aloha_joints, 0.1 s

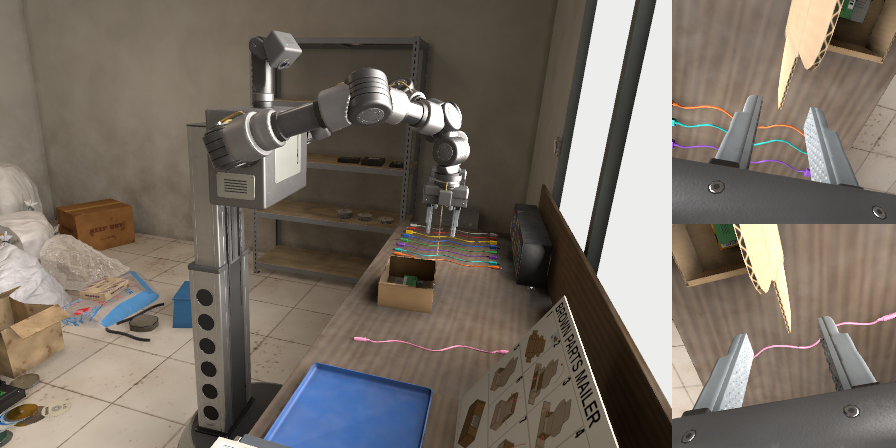R joints 113 6 -122 71 -69 32 -117, 610 -122 261, -3 0 -100, 100 3 -3, 53. L joints 113 12 -121 76 -71 29 -116, 605 170 257, -3 0 -100, -100 -3 3, 35. Torso joints 834. Base. Camera 637 -1297 611, -25 93 -29, 96 27 3
[1.970, 0.218, -2.117, 1.332, -1.234, 0.514, -2.032, 0.32, 1.971, 0.098, -2.132, 1.247, -1.213, 0.564, -2.041, 0.48, 0.834, 0.000, 0.000, 0.000]

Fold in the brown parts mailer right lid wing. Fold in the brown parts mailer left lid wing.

[1.966, 0.212, -2.111, 1.334, -1.231, 0.507, -2.021, 0.32, 1.965, 0.092, -2.133, 1.241, -1.209, 0.557, -2.039, 0.48, 0.835, 0.000, 0.000, 0.000]
